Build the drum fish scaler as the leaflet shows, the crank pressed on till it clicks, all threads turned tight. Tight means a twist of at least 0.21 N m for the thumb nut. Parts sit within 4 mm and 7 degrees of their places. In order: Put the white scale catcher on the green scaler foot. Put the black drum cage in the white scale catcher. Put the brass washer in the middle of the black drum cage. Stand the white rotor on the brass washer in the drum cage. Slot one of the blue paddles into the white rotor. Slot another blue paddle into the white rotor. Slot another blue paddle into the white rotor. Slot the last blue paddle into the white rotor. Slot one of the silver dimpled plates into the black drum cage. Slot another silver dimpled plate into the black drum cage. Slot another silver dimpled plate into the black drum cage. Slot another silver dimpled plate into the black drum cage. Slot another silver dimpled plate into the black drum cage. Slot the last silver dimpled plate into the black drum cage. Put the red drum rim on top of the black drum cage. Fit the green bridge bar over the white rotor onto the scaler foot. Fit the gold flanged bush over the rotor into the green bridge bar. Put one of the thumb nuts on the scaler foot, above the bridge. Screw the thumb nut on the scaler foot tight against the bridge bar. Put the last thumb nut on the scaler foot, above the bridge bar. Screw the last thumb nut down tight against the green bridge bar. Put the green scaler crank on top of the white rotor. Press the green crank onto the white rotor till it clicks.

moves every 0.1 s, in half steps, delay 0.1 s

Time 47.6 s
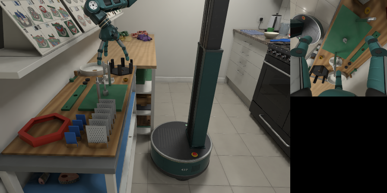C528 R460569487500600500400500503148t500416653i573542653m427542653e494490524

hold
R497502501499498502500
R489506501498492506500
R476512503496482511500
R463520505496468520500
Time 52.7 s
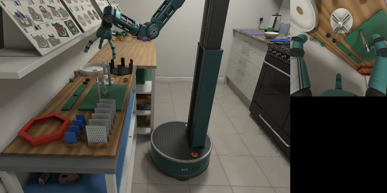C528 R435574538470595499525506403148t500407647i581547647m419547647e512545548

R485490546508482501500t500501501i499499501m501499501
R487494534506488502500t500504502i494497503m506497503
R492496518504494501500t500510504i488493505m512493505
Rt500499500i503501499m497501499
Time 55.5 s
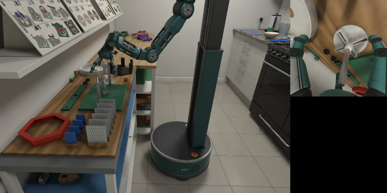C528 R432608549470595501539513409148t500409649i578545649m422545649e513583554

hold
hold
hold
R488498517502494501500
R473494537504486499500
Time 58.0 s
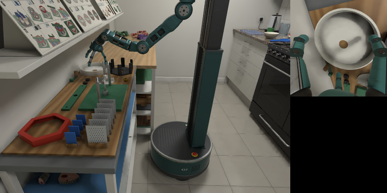C528 R407609598472596500576522439148t500409649i578545649m422545649e500575580

R494536498501500479500
R494536498499500479500
R496534501499500479500
R497530501500500481500
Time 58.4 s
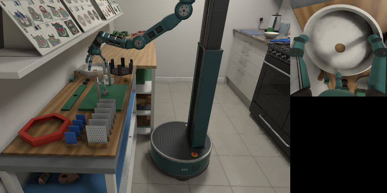C528 R406617597488599500578509438148t500409649i578545649m422545649e493566580

R496526499501500485500
R499520497499500489500
hold
R502502501501500498500
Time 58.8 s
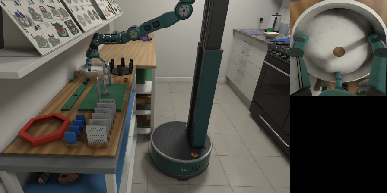C528 R406623597500600499578500438148t500409649i578545649m422545649e485551581

hold
hold
hold
Rt500497498i503502497m497502497
Rt500491494i508504493m492504493
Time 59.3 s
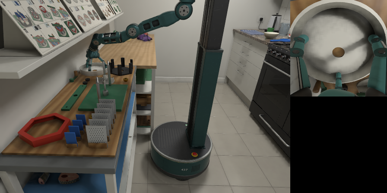C528 R406623597500600500578500438148t500409649i578545649m422545649e484550581

Rt500490493i509505493m491505493
Ri507504494m493504494
hold
Rt500494496i506503495m494503495
Ri507504495m493504495
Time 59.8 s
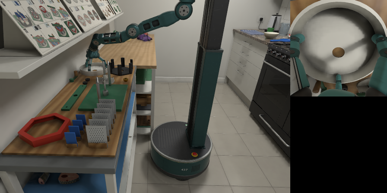C528 R406623597500600500578499438148t500403644i583548644m417548644e484550581

R498498499t500493496i508505495m492505495
R497490495501498503500t500492495i509505494m491505494
R496480488500494506500t500491495i510506494m490506494
R499478479501490509500t500491494i510506493m489506493
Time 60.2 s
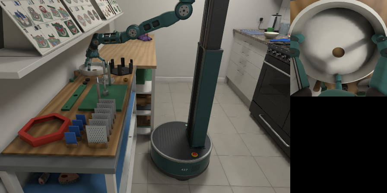C528 R406622597499600500579501439148t500403643i583548644m417548644e484551580

R502476469501488511500t500490494i511507492m489507492
R507474454501484515500t500489493i512507491m488507491
R509468442502478520500t500488493i513507490m487508490
R510462430502476520500i514508490m486508490
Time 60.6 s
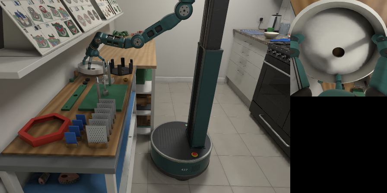C528 R406616587487599501586512450148t500403643i583548644m417548644e495569575

R507460422503476518500t500487492i515508489m485509489
R502464417504478514500t500486491i515509488m484509488
R501470414503480509500t500485491i516509488m484510487
R498474411502480507500i517510487m483510486
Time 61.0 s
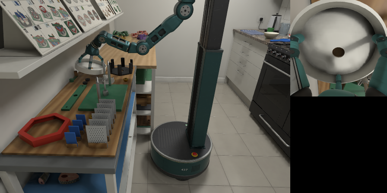C528 R407609571477597500591522464148t500403643i583548644m417548645e499575570

R497480406503480505500i518510486m482510485
R498482405503482503500i519511485m481511484
R499484407502482501500t500485490m480511484
R504486411503484499500i520512484m480512484
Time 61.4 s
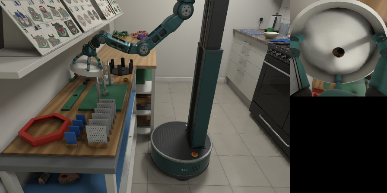C528 R406605549474597499595525479148t500403644i583548644m417548644e500573559

R509490415501484496500i521512483m479512483
R516490413502484494500i521512482m478513482
R521488410502484492500t500484490i522513481m477513481
R531488407501484490500i523513480m477514480
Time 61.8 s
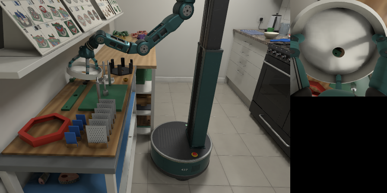C528 R409604532478597498597522490148t500403643i583548644m417548644e499571553

R535486406501484490500t500484489i524514479m476514479
R539486412501484490500i524514478m475514478
R541484419501484490500t500483489i525514476m474515476
R543484426501484490500i526515472m473515472
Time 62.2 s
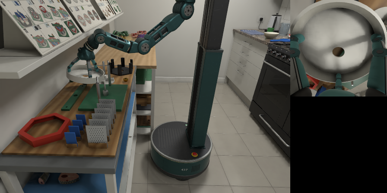C528 R417601512485599497599515502148t500403643i583548649m417548649e499566543

R543484432501486490500t500482489i527516470m473516469
R545486441501488490500t500482488i527515469m473516468
R544488449502488492500t500481487i524514471m476514470
R545492458502488492500i521512473m478512473
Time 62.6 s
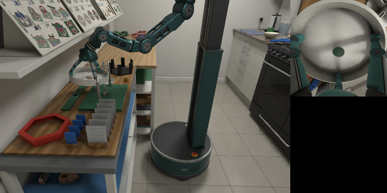C528 R426598498493600497599508512148t500403644i582548649m417548649e501563536

R550496462502488492500i518510475m481511475
R555498467502488494500t500480486i516509476m484509476
R559502473502488494500i517510476m485509477
R566504479502488494500t500479486i518510475m485509477
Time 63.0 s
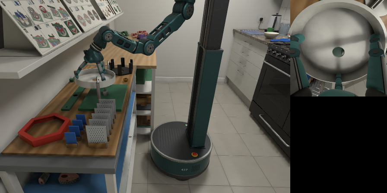C528 R438598490497600499598503521148t500403643i582547649m418548649e505565531

R568510486502488494500i518510475m485509477
R547532492t500479485i518510475m485509476
R520552498501498498500i518510475m485509477
R504554499i518510475m485509477
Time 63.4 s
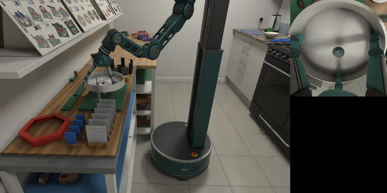C528 R449603488500600500596500528148t500403644i582547649m418547649e512571531

R500544500i518510475m485509477
R500526500i518510475m485509477
Ri518510475m485509477
Ri518510475m485509476
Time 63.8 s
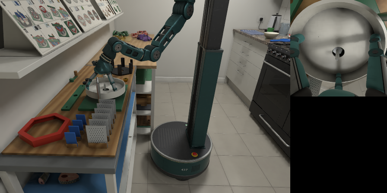C528 R449611487501600500596499528148t500403643i582547649m418547649e514575532

Ri518510475m485509476
Ri518510475m485509476
Ri518510475m485509476
Ri518510475m485509476
Ri518510475m485509476
Ri518510475m485509476
Ri518510475m485509476
Ri518510475m485509476
Ri518510475m485509476
Ri518510475m485509476
Ri518510475m485509476
Ri518510475m485509476
Ri518510475m485509476
Ri518510475m485509476
Ri518510475m485509476
Ri518510475m485509476
Ri518510475m485509476
Ri518510475m485509476
Ri518510475m485509476
Ri518510475m485509476
Ri518510475m485509476
Ri518510475m485509476
Ri518510475m485509476
Ri518510475m485509476
Ri518510475m485509476
R497498501501498498500i518510475m485509476
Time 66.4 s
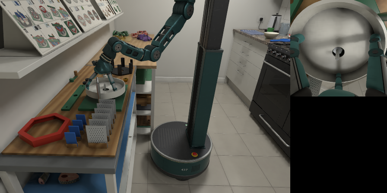C528 R449611488501600500596499528148t500403643i582547649m418547649e514575532

R494498500501498496500i518510475m485509476
R494500500i518510475m485509476
R498502499i518510475m485509476
R502504501i518510475m485509476
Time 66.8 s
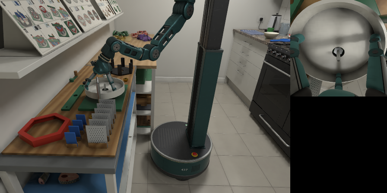C528 R448611488502600501596498529148t500403643i582547649m418547649e513573532

R502506501i518510475m485509476
R502508501i518510475m485509476
R500512500i518510475m485509476
R500522500t500479486i518510475m485509477
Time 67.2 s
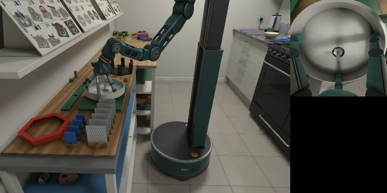C528 R449613488502600501596498529148t500403643i582547649m418547649e513574532

R500528500i518510475m485509477
R502522501i518510475m485509476
R500514500i518510475m485509476
Ri518510475m485509476
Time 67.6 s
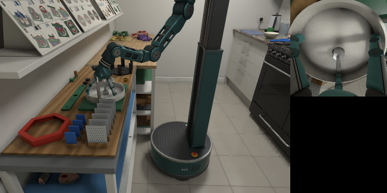C528 R449618487502600501596498528148t500403644i582547649m418547649e514575533

Ri518510475m484509476
Ri518510475m484509476
Ri518510475m484509476
Ri518510475m484509476
Rt500480485i518510475m484509476
Ri518510475m484509476
Ri518510475m484509476
Ri518510475m484509476
Ri518510475m484509476
Ri518510475m484509476
Ri518510475m484509476
Ri518510475m484509476
Rt500480487i518510475m484509476
Ri518510475m484509476
Ri518510475m484509476
Ri518510475m484509476
Ri518510475m484509476
Ri518510475m484509476
Ri518510475m484509476
Ri518510475m484509476
Ri518510475m484509476
Ri518510475m484509476
Ri518510475m484509476
Ri518510475m484509476
Rt500496498i508505490m490506489
Rt500497499i507504491m491505490
Rt500501502i501500496m497502495
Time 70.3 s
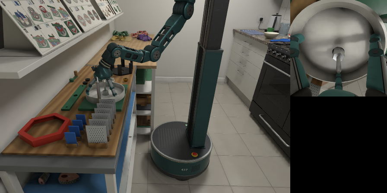C528 R449618487502600501596498528148t500403643i582548649m418547649e514575533

Rt500508506i495497503m504498502
Rt500512508i491495507m509495506
Rt500511507i491495507m510494507
Ri493496504
